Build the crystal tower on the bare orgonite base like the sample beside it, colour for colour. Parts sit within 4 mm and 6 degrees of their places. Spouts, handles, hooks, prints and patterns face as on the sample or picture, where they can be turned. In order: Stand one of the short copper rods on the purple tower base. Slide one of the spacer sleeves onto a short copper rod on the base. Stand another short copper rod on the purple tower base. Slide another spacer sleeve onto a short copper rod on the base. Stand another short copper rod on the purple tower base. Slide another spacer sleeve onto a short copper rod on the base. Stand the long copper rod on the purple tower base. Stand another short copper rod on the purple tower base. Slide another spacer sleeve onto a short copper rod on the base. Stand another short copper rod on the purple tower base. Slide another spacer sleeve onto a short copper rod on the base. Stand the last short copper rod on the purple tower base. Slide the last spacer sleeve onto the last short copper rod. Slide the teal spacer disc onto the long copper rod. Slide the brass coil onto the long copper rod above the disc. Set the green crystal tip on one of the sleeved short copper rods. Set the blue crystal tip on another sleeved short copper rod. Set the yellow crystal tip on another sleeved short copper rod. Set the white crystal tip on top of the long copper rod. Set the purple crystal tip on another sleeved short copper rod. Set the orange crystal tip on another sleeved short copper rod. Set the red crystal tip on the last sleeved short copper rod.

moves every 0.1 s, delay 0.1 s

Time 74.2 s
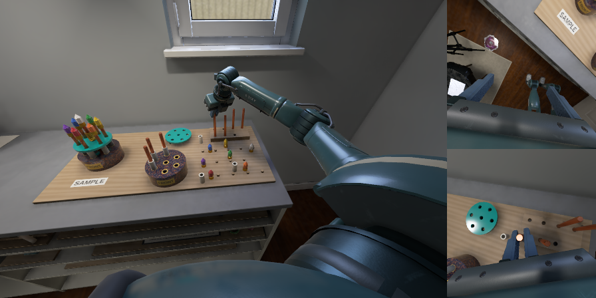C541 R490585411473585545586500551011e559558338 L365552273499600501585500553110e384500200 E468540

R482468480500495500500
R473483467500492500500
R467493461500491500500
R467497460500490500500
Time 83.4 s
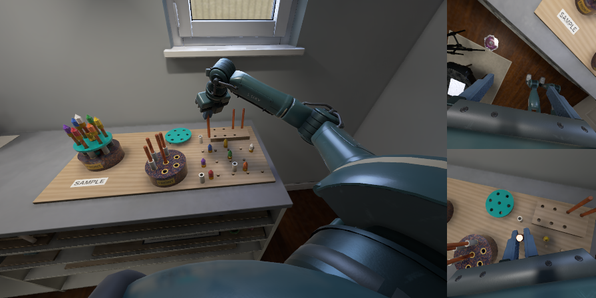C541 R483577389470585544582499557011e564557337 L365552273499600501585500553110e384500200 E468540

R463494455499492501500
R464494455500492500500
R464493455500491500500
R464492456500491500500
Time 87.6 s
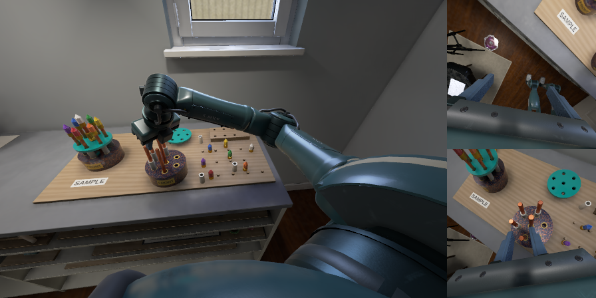C541 R447575347460585534564500577031e538560338 L365552273499600501585500553110e384500200 E468540

R517489541500504500500
R519507545500505500500
R520519546500505500500
R520522546500505500500
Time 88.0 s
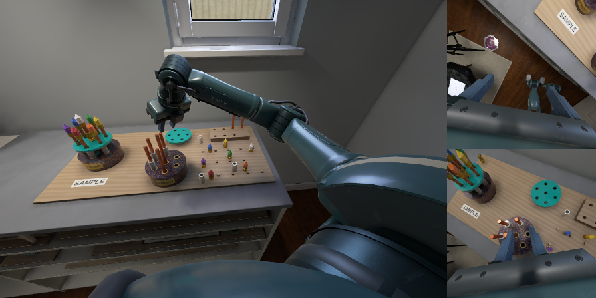C541 R455572364462585536569500573031e543556339 L365552273499600501585500553110e384500200 E468540

R520523546500505500500
R519523545501505500500
R519523545501505500500
R519523544501505500500
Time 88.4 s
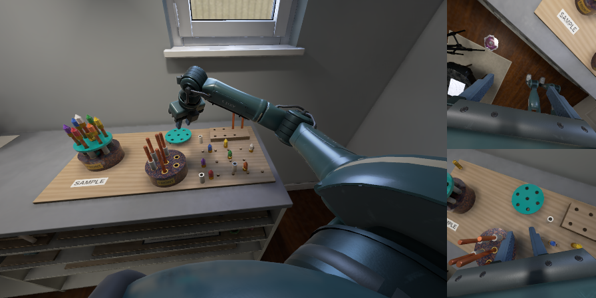C541 R463582383465585539574500568031e549559339 L365552273499600501585500553110e384500200 E468540

R519525543500505500500
R518528540500505500500
R514533533500504500500
R509537523501503500500
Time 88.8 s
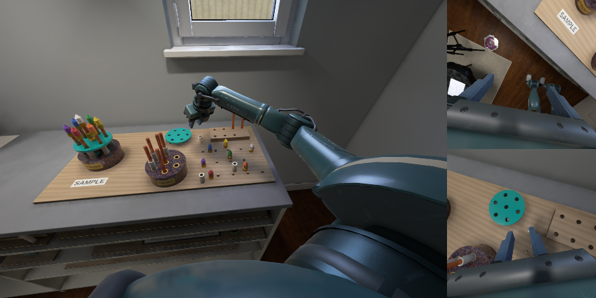C541 R471593401467585541578500562031e550561338 L365552273499600501585500553110e384500200 E468540

R505533512
R502524504
R500513500
hold
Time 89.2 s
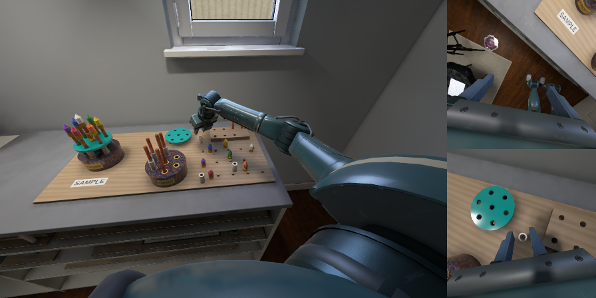C541 R473605405468585542579500561031e549565337 L365552273499600501585500553110e384500200 E468540

hold
hold
R500505500
R500511500
R499516500
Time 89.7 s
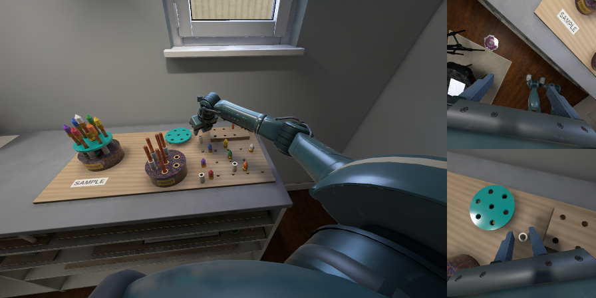C541 R473606405468585542579500561031e549566337 L365552273499600501585500553110e384500200 E468540

R499518500500500501500
R500517500
R500514500
R500507500
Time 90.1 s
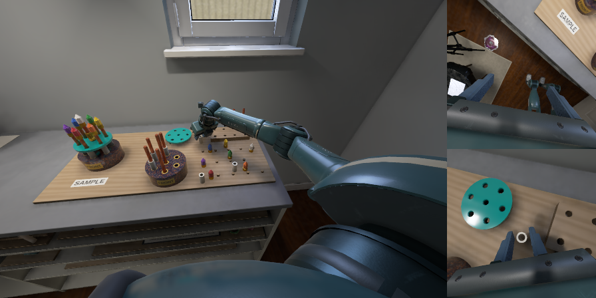C541 R472613405468585542579500561031e549569336 L365552273499600501585500553110e384500200 E468540

hold
hold
R500500500500500500483
hold
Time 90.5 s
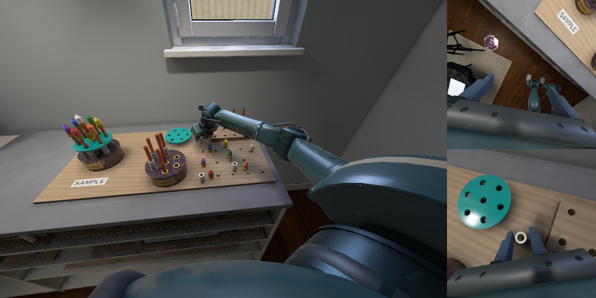C541 R472615405468585542579500561031e549570335 L365552273499600501585500553110e384500200 E468540

hold
hold
hold
R500500500500500500493
R500500500500500500504
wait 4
R500491500
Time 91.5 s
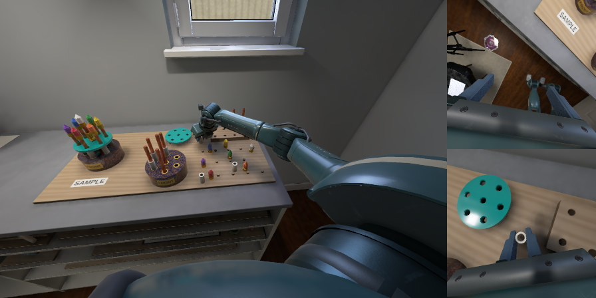C541 R472615405468585542579500561019e549570335 L365552273499600501585500553110e384500200 E468540

R499481498
R497470491500499500500
R494464482500497500500
R490466471499494500500
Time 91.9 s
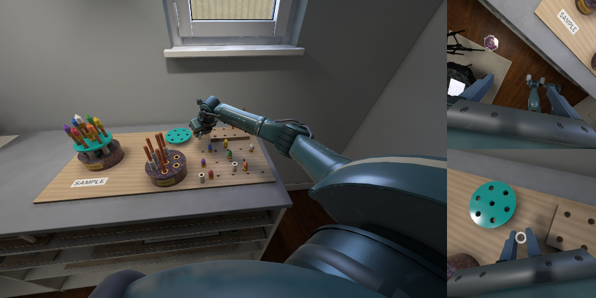C541 R471606403467585542579500562019e550567336 L365552273499600501585500553110e384500200 E468540

R487471461499492500500
R486474456500492500500
R485474455500492500500
R485475455499492500500
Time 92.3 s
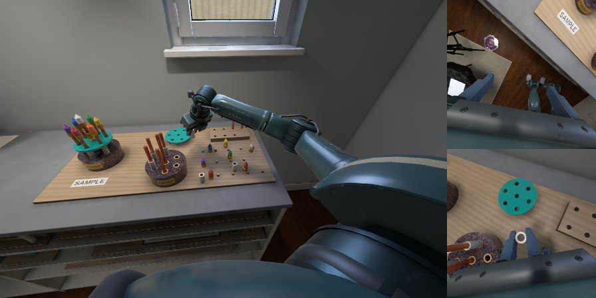C541 R466594386463585538572500570019e554564337 L365552273499600501585500553110e384500200 E468540

R485475455499491500500
R485474455500491500500
R485474455500492500500
R485475455499492500500
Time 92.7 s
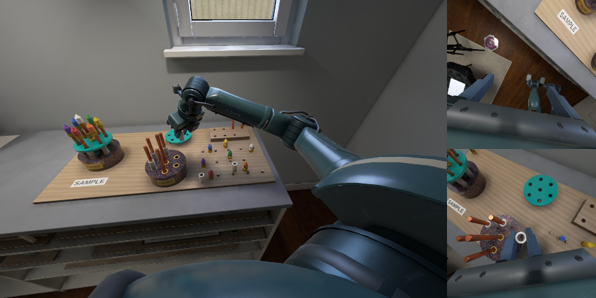C541 R459581365458585533562500579019e552561338 L365552273499600501585500553110e384500200 E468540

R485475456499491500500
R486476458500492500500
R487479460500492500500
R490491470500494500500
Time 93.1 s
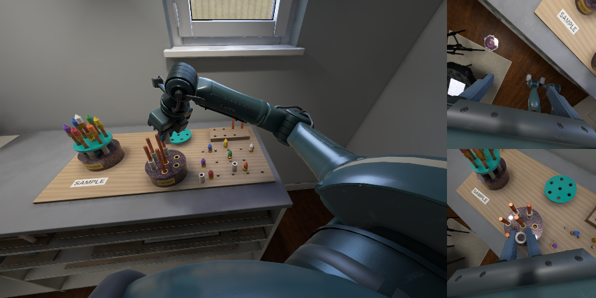C541 R454573349455585528553500585019e547558339 L365552273499600501585500553110e384500200 E468540

R494502482
R498506492499499500500
hold
hold
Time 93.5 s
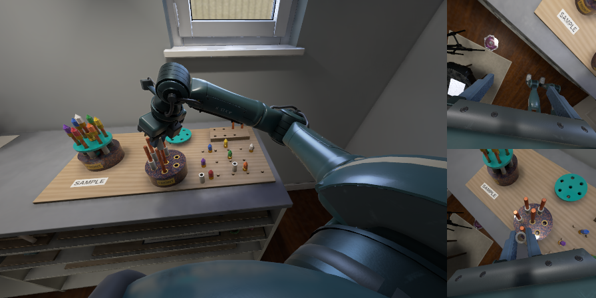C541 R452572342454585526549501587019e544558339 L365552273499600501585500553110e384500200 E468540

hold
R493501504
R487503508
R487506507
R491508505
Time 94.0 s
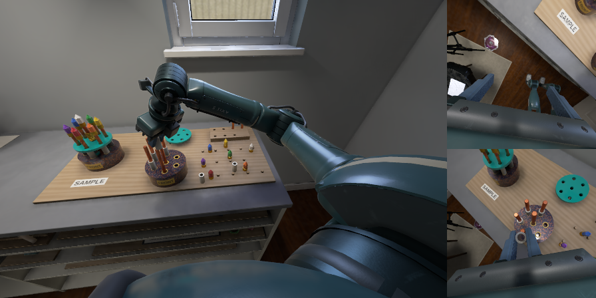C541 R449573344454585525549501587019e542558339 L365552273499600501585500553110e384500200 E468540

R496509503501500500500
R499508501
R500505500
R500502500
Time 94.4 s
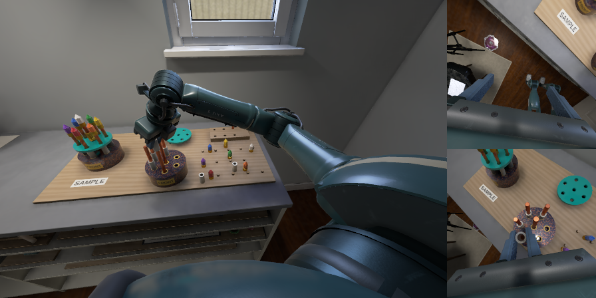C541 R447576345454585526549500587019e540560338 L365552273499600501585500553110e384500200 E468540

hold
hold
R500509500
R500519500
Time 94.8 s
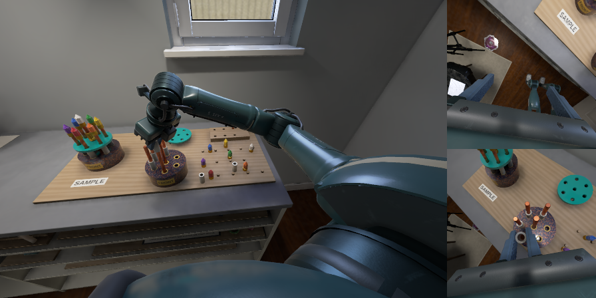C541 R447577345454585526549500587019e540560338 L365552273499600501585500553110e384500200 E468540

R500532500
R500539500
R500541500
R500538500
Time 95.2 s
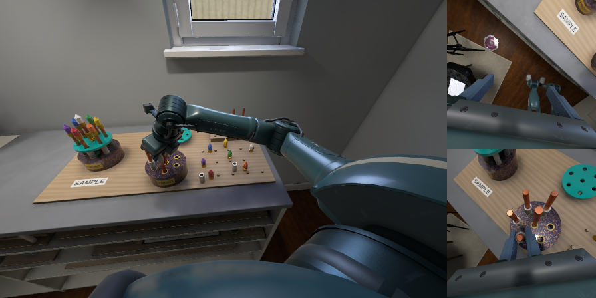C541 R447591345454585526549500587019e543566337 L365552273499600501585500553110e384500200 E468540

R500529500
R500518500
R500508500
hold
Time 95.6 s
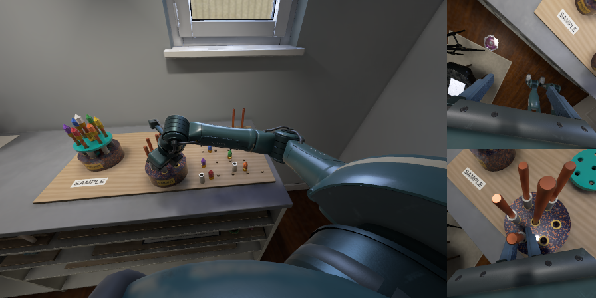C541 R447602345454585526549500587019e545571335 L365552273499600501585500553110e384500200 E468540

hold
R500502500
R500503500
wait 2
R500502500
R500500500
hold
R500499500499500500513
hold
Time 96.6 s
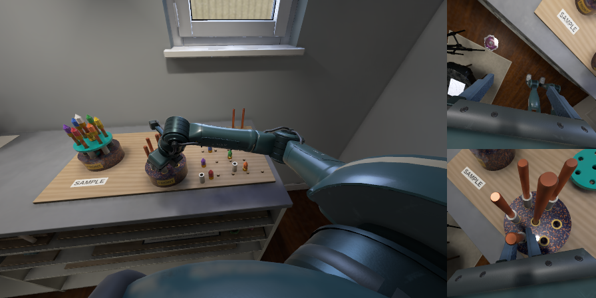C541 R447602345454585526549500587019e545572335 L365552273499600501585500553110e384500200 E468540

hold
hold
hold
hold
R500491501
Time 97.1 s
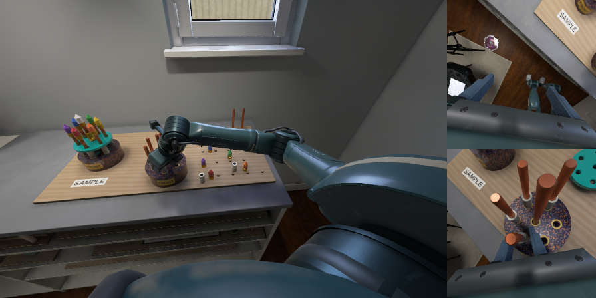C541 R447602345454585526549501587032e545571335 L365552273499600501585500553110e384500200 E468540

R500481501
R500467500
R500457499
R500449500
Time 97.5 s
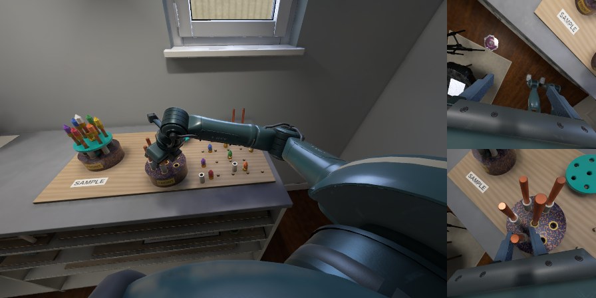C541 R447594346454585526549501587032e544568336 L365552273499600501585500553110e384500200 E468540

R501449502
R511458513500502500500
R522471525500505500500
R532488535500507499500
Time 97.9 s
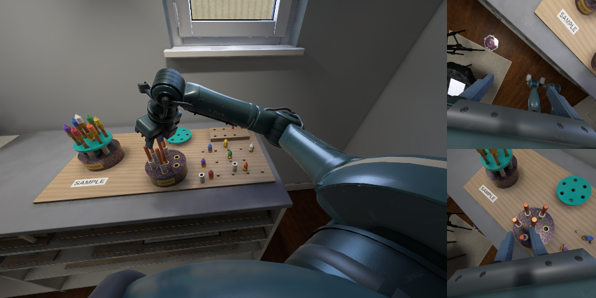C541 R448574347454585526550501587032e542559339 L365552273499600501585500553110e384500200 E468540

R535500539500508500500
R537506540500508500500
R537506540500508500500
R538507540500508499500
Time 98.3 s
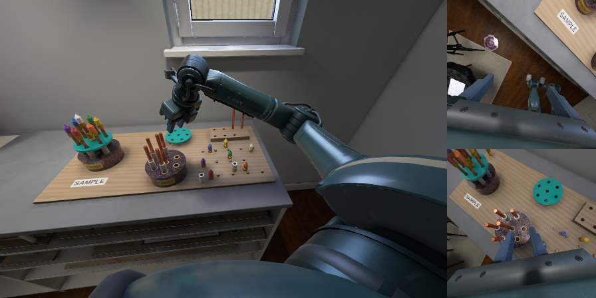C541 R462571363457585531559501581032e553557339 L365552273499600501585500553110e384500200 E468540

R537506540501508500500
R537506541501508500500
R537507541500508500500
R537506540500508500500
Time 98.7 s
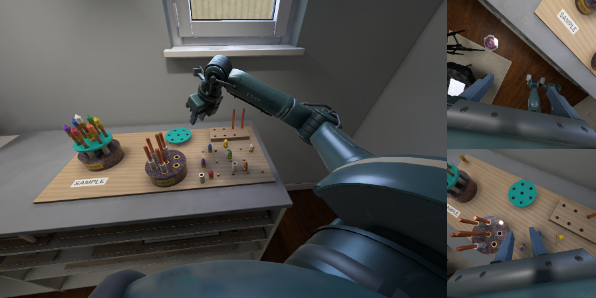C541 R478574380461585536568500573032e565557337 L365552273499600501585500553110e384500200 E468540

R537506540500508500500
R538506540500509499500
R538506540501509499500
R538506540501508500500
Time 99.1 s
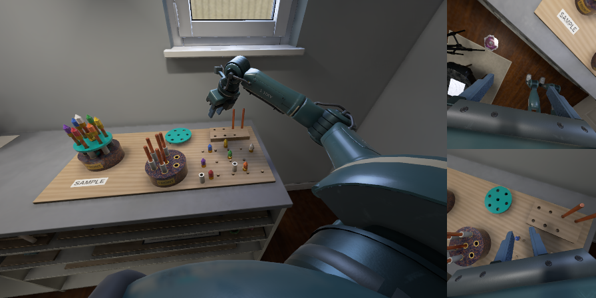C541 R494577396466585540576501565032e571556335 L365552273499600501585500553110e384500200 E468540

R538506540500508500500
R537506540500508500500
R536506540501508500500
R536506538501508499500
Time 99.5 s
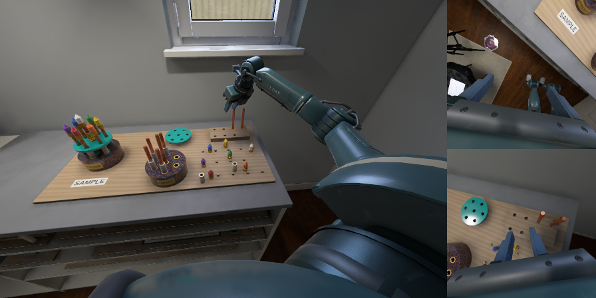C541 R510579413470585543583501555032e573555335 L365552273499600501585500553110e384500200 E468540

R534505536501507499500
R526504528500506500500
R517503519500504500500
R508501509
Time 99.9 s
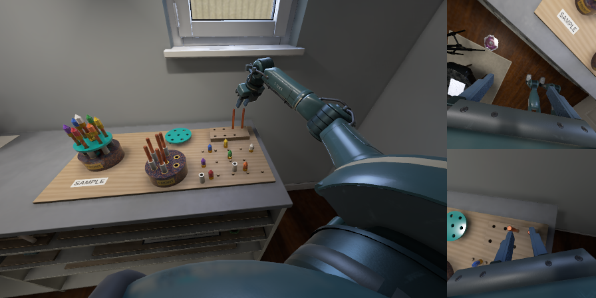C541 R524581428475585546588501547032e569553337 L365552273499600501585500553110e384500200 E468540

R502500503
hold
hold
R500508500
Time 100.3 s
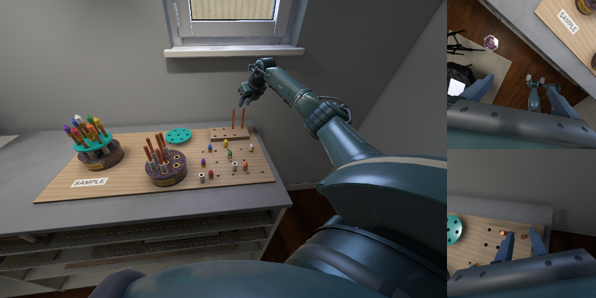C541 R526582430476585547589500545032e567553337 L365552273499600501585500553110e384500200 E468540

R500516501501501500500
R500523501
R500525500500500500500
R500523499
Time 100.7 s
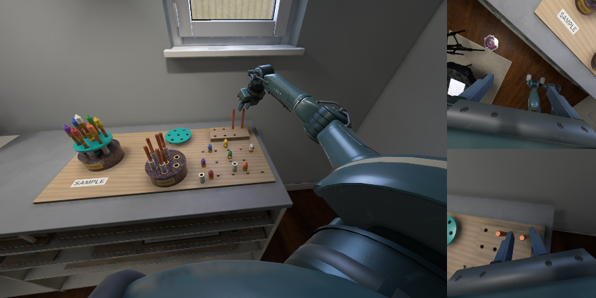C541 R526589430476585548589500545032e568555336 L365552273499600501585500553110e384500200 E468540

R499519500
R500512500
R500504500
hold
